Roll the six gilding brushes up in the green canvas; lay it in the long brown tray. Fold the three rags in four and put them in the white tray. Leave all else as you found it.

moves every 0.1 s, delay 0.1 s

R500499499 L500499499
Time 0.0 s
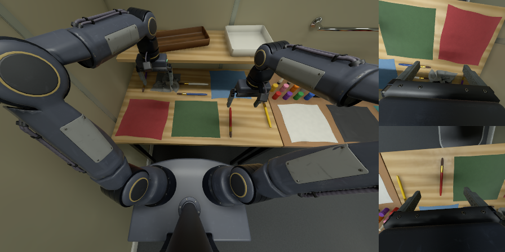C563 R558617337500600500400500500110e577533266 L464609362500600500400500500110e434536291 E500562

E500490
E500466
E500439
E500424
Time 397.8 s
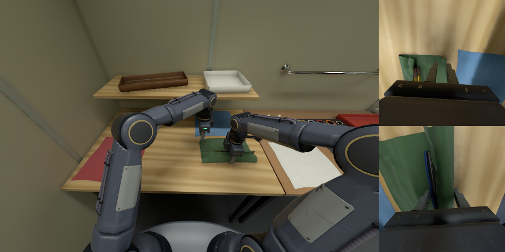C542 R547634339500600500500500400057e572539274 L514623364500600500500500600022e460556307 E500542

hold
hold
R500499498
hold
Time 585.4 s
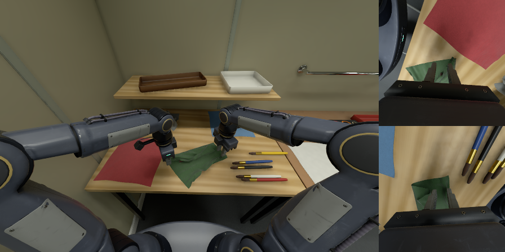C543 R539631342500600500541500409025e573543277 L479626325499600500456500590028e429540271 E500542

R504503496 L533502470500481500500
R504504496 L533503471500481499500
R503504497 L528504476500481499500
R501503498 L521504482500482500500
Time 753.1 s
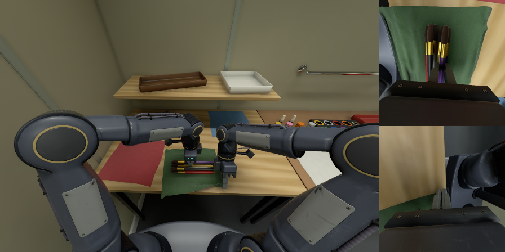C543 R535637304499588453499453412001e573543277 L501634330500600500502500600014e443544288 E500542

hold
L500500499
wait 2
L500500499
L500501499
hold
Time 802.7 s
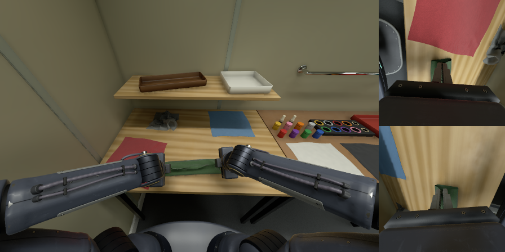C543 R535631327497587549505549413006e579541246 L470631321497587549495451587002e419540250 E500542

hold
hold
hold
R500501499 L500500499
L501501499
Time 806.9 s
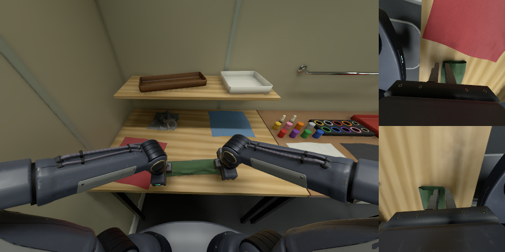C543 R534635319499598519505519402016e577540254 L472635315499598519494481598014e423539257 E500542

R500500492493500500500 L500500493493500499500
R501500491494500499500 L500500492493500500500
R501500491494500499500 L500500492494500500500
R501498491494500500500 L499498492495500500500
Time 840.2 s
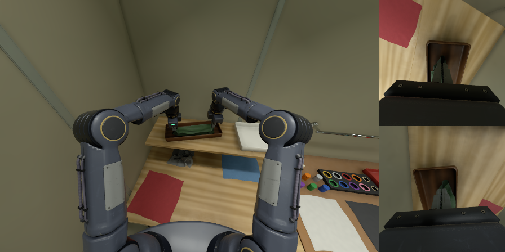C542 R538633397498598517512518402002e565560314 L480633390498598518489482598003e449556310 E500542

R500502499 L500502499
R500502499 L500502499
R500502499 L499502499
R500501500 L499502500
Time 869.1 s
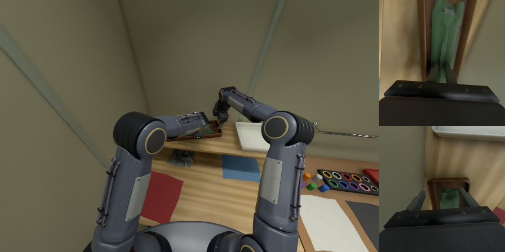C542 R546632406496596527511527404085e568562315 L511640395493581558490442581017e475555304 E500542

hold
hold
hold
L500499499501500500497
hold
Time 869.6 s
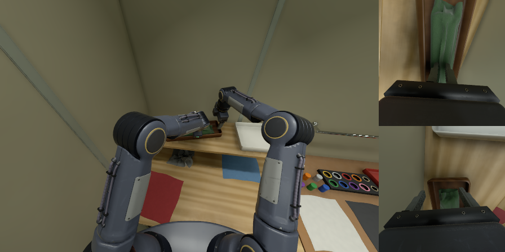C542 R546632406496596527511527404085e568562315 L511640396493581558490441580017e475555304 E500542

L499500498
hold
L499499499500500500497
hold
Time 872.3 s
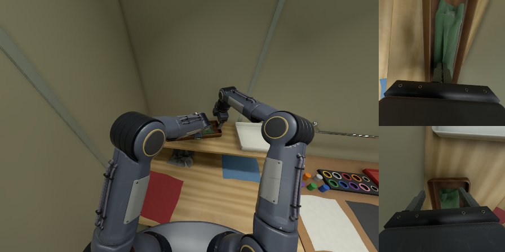C542 R546632406496596527511527404085e568562315 L511639392493581558490441580002e475553302 E500542

hold
L499500497
hold
hold
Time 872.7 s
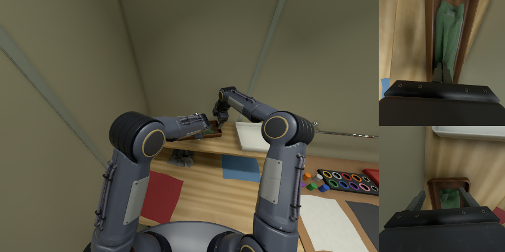C542 R546632406496596527511527404085e568562315 L511640391493581558490441580002e475553301 E500542

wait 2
L500499499499500500500
L500500498498500500500
L499501498497500500500
L499502498496500499500
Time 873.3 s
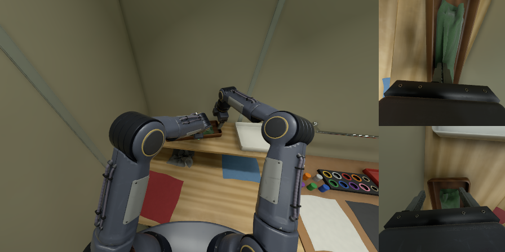C542 R546632406496596527511527404085e568562315 L511640391493582556490443582002e474554302 E500542

L499502498495500499500
L499503498494500499500
L499503498494500499500
L500502498495500499500
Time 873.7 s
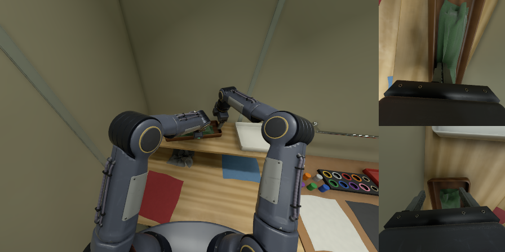C542 R546632406496596527511527404085e568562315 L511641391494587549489450586002e472555305 E500542

L500501499495500500500
L499501499496500500500
hold
L499500499499500499500
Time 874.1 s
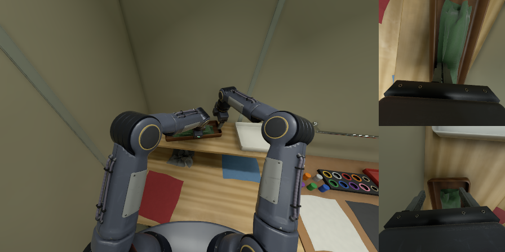C542 R546632406496596527511527404085e568562315 L511642391494589544489455589002e471557307 E500542

hold
hold
hold
L500500498500500500508
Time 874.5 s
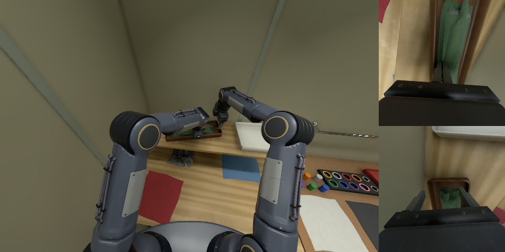C542 R546632406496596527511527404085e568562315 L511642391495590544489456589002e471557308 E500542

hold
L499499499
hold
L499499499
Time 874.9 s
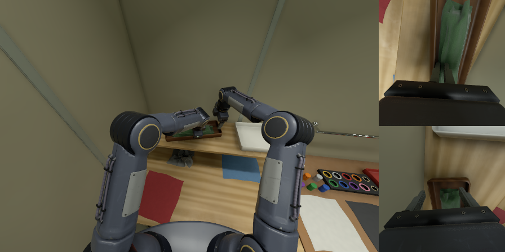C542 R546632406496596527511527404085e568562315 L511642391495590544489456589009e471557308 E500542

hold
L500499498499500500500
hold
L499499498499500500500
L499498497498500500500
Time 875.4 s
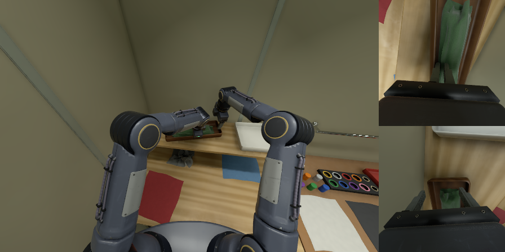C542 R546632406496596527511527404085e568562315 L511642390495590543489457590009e471557308 E500542

L499496496497500499500
L499495495497500499500
L499493495498500500500
L499490495498500500500
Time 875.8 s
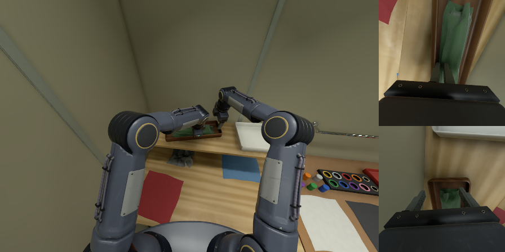C542 R546632406496596527511527404085e568562315 L511640389495592539489461591009e469557308 E500542

L498488496497500500500
L496488498496500499500
L496491499497500499500
L497495499
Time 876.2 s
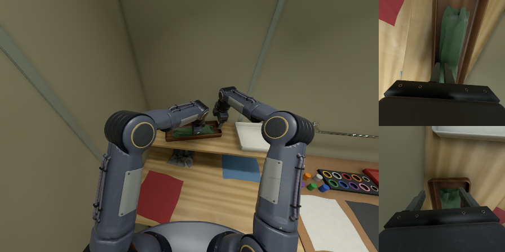C542 R546632406496596527511527404085e568562315 L510636388496594535489465593009e467556308 E500542

L499498499499500500500
hold
L499500499
L494497500499500500540
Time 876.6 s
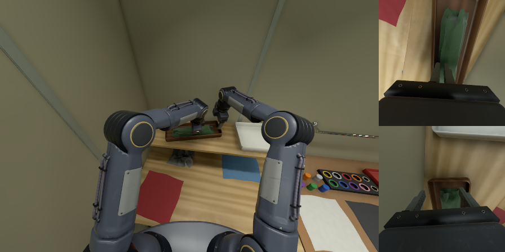C542 R546632406496596527511527404085e568562315 L510636388496594534488466593009e467556308 E500542

L486491502496500500540
L480488504494500499540
L478490504493500499540
L478493504493500499540
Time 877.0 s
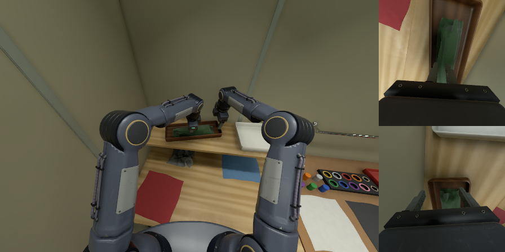C542 R546632406496596527511527404085e568562315 L503632390497596526488474596033e462557310 E500542

L479495504494500499540
L480497504495500499540
L481498504495500500528
L483498504496500500500
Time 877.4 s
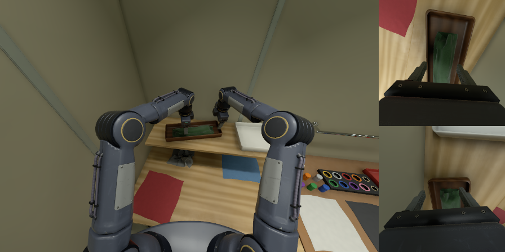C542 R546632406496596527511527404085e568562315 L495631392498598519488481597083e459559313 E500542

L486498504497500500500
L489499502498500500500
L493499501498500500500
L496499500
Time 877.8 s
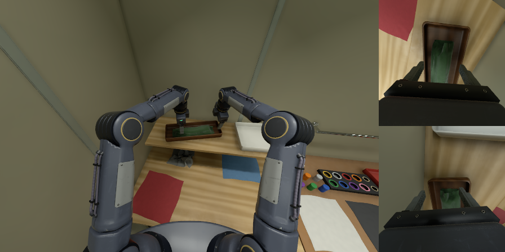C542 R546632406496596527511527404085e568562315 L490630394498599514488486598090e457561315 E500542

hold
hold
hold
B496499497
B484495489
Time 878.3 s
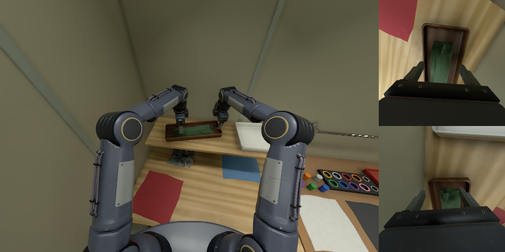C542 R546632406496596527511527404085e569562314 L489630394498599514488486598090e457561315 E500542

R500498497501500500500 B469490478
B457486470
B453485467
R501500499 B458487470
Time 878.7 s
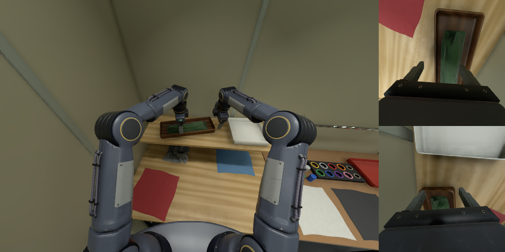C542 R553627391497596528509528404085e575557295 L496626380499599514491486599090e463557300 E500542

B472492480
B487496490
hold
hold
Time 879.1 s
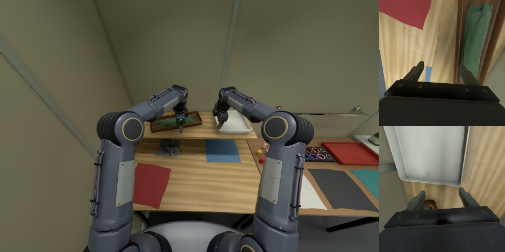C542 R543630402496596528511528405085e565561311 L486629390498599514488486598090e454560312 E500542

R500499498
hold
hold
hold
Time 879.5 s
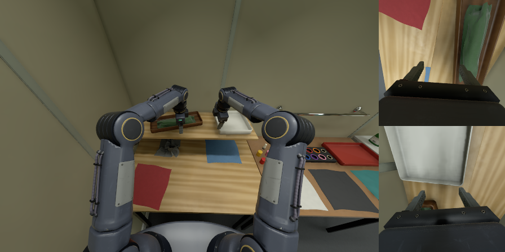C541 R545628401496596528511528405085e567558310 L488626389498599514488486598090e455557311 E500542

L499500500
hold
hold
R498493493500500500460 L498493492500500500460
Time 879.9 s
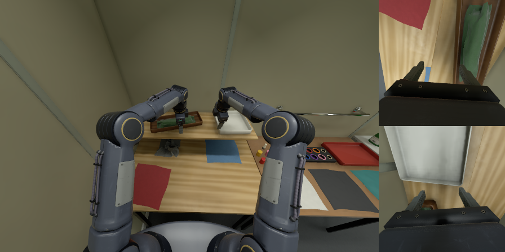C541 R545628402496596527512528405085e567558310 L488627390498599514488486598090e455558311 E500542

R495487487500500500460 L496487485500500500460
R491480478500500500460 L493481475500499500460
R487477472500499500500 L490479468500496500460
R484479468498494499460 L487480463499491499460
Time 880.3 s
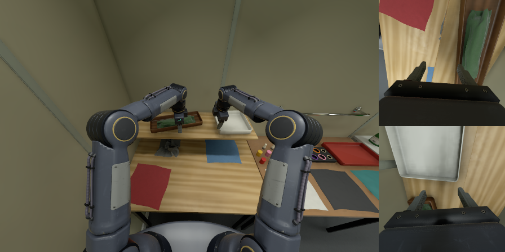C541 R542622395496596528512528405066e567552303 L486621382498599514487486598065e451550303 E500542

R481483467495489498465 L486483460498486498466
R478486466494487497500 L484484459497484498500
R476486465495486497500 L483485458497483499500
R475487465495486497500 L481486458497483499500
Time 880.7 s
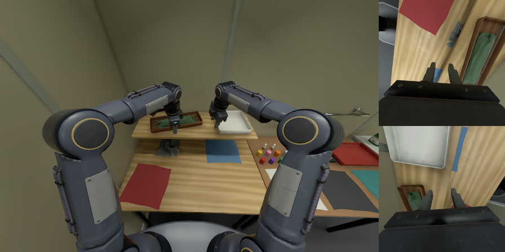C541 R534615382496598521527521406037e567547297 L480614366498599511467489594023e444541289 E500542

R473488466495487498500 L480487457497483498500
R471490467494487498500 L480488457497484498500
R470490466494487498500 L479489457497484499500
R468492465495487497500 L477491457497484499500
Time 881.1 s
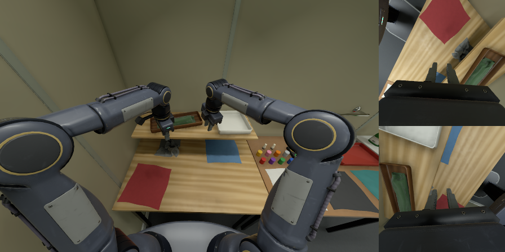C541 R522610367496599512546513412023e565544293 L471608348498600507445493583024e435536274 E500542

R466493465495487497500 L475492455497484499500
R466495467495487498500 L476494456497485499500
R466496469495488498500 L477495460497486499500
R471498474496490498500 L480497466498488499500
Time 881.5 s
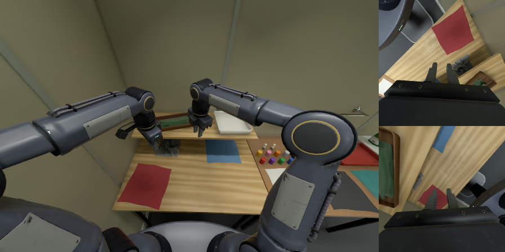C541 R508608353498600505563505422023e560543292 L461606330499600503427497568024e426536257 E500542

R476498479497493499500 L483498472498490499500
R484499486498495499500 L489499481499493499500
R490499491498497500500 L494499488499496500500
R496500495499498500500 L497499493
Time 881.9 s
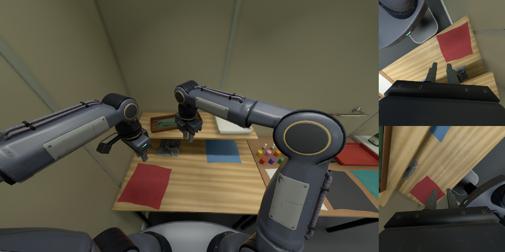C541 R498608346500600501570500429023e557543294 L455605320500600501418500558024e421537249 E500542

hold
hold
hold
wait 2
R502499499 L502500500
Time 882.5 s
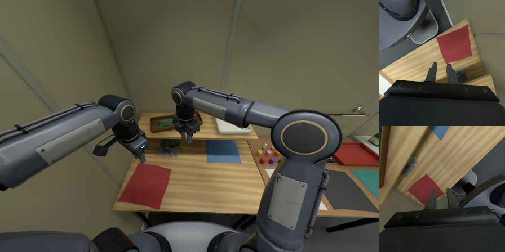C541 R498608345500600500571500430023e556543293 L454605319500600500418500557024e421537248 E500542

hold
L502499499
hold
hold
hold
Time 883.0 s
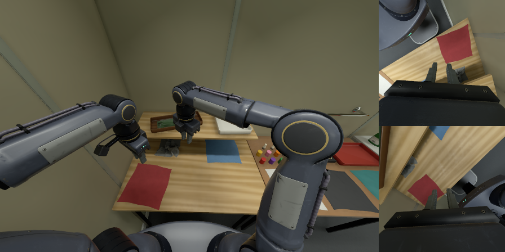C541 R498608345500600500571500430023e557543293 L455605319500600500418500557024e421537248 E500542

R501502499 L500502499
R501506499e500506500 L500506499e500506501
R501510499e500512500 L501510499e500512501
R500514499e500516500 L501513499e500516500
R500517499e500518500 L500517499e500518500
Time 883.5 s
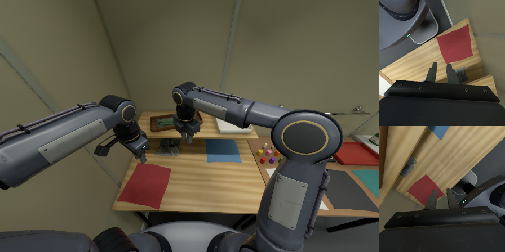C542 R497610347500600500571500430023e556546295 L454608320500600500418500557024e421540250 E500542

R500521499e500520501 L500521499e501520500
R500525499e500522501 L501525499e501521501
R501524499e500522501 L501525499e500521501
R501523499e500521500 L501523499e500521501
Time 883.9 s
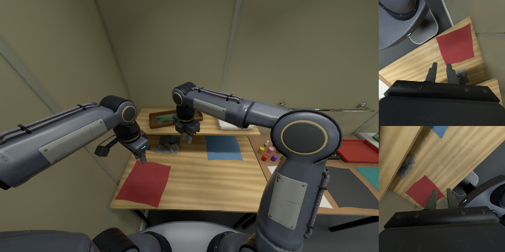C542 R497612346500600500571500429023e555548294 L453610320500600500419500558024e420541250 E500542

R501520498e500520500 L501519499e500520500
R501520498e500521500 L500519499e500520500
R501519499e500521500 L500519499e500521500
R500519499e500521500 L501520499e500521500
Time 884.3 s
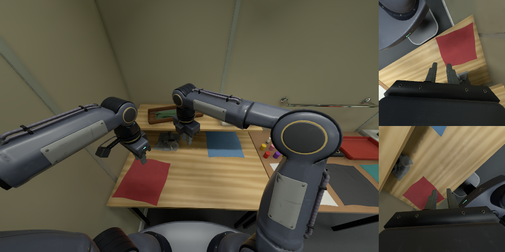C542 R501610346500600500571500429023e559545294 L457608320500600500418500558024e423539250 E500542

R500519499e500521500 L501520499e500521500
R500521499e500522501 L501521499e500521500
R501519499e500521500 L500519499e500521500
R501521499e500521500 L500520499e500521500
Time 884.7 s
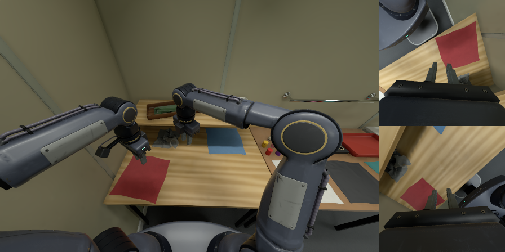C542 R496613347500600500571500429023e555548296 L453611321500600500418500558024e419542251 E500542

R501519499e500521500 L501519499e500521500
R500521499e500522501 L501521499e500521500
R500520499e500521500 L501520499e500520500
R500522499e500521500 L500521499e500521500
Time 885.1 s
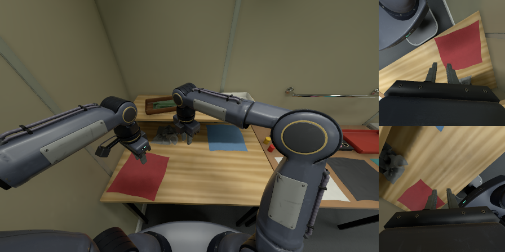C543 R498615347500600500571500429023e556550295 L454612321500600500418500558024e421544251 E500542

R501519499e500521500 L500519499e500521500
R501519499e500521500 L501520499e500521500
R501520499e500521500 L501520499e500521500
R500520499e500521500 L500520499e500521500
